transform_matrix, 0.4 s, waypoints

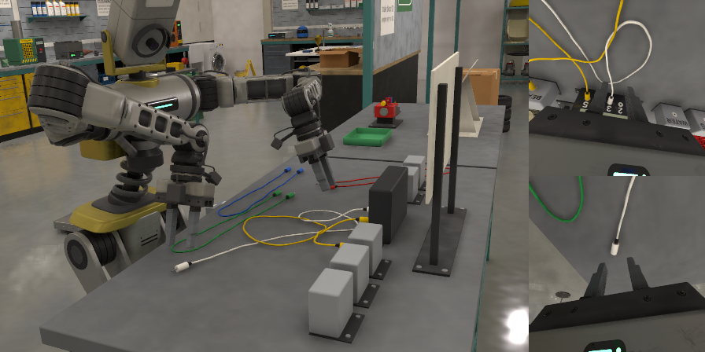R 335 -193 64, 7 -33 -94, 98 22 0, 36. L 462 188 96, 34 6 -94, -19 98 0, 31. Base. Camera 1070 -899 491, -57 77 -29, 81 58 -4
right matrix: -0.205 0.976 0.072 0.335 0.918 0.217 -0.333 -0.193 -0.341 -0.002 -0.940 0.064; gripper: 0.036
left matrix: -0.922 -0.188 0.340 0.462 -0.176 0.982 0.064 0.188 -0.346 -0.001 -0.938 0.096; gripper: 0.031
base: 0.000 0.000 0.000

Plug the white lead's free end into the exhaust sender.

right matrix: -0.211 0.975 0.075 0.334 0.916 0.224 -0.332 -0.192 -0.340 -0.001 -0.940 0.017; gripper: 0.031
left matrix: -0.922 -0.188 0.339 0.462 -0.177 0.982 0.064 0.188 -0.345 -0.001 -0.938 0.096
